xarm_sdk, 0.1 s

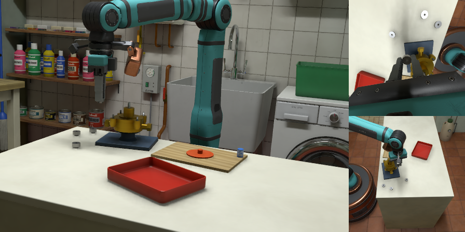R 604 -58 146, 0 0 -100, -87 -50 0, 22. Camera 1495 763 351, -83 -52 -21, -54 84 6
arm.set_servo_cartesian([604.1, -58.1, 146.2, 179.9, 0.3, -59.9])
arm.set_gripper_position(174)

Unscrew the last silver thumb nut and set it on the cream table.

arm.set_servo_cartesian([639.6, -95.0, 139.9, 179.9, 0.3, -92.9])
arm.set_gripper_position(0)
